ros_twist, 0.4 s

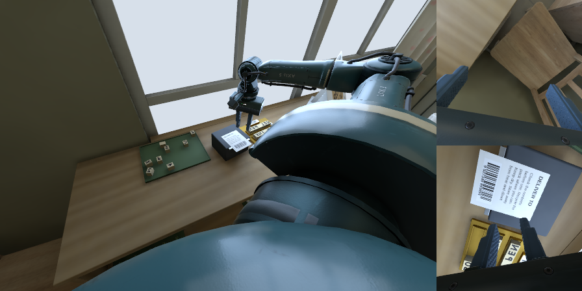R 333 -507 901, 0 0 -100, 97 26 0, 30. L 549 172 1050, 0 0 -100, 0 100 0, 110. Base. Head -50 45. Camera 82 -62 1292, 46 -54 -71, -76 -65 0

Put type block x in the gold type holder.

right_twist: {linear: {x: 0.161, y: 0.249, z: 0.000}, angular: {x: 0.00, y: 0.02, z: 0.86}}
right_gripper: {position: 0.030}
left_twist: {linear: {x: 0.000, y: 0.000, z: 0.000}, angular: {x: 0.00, y: 0.00, z: 0.00}}
left_gripper: {position: 0.110}
cmd_vel: {linear: {x: 0.000, y: 0.000}, angular: {z: 0.000}}
head: {pan: 0.00, tilt: 0.00}
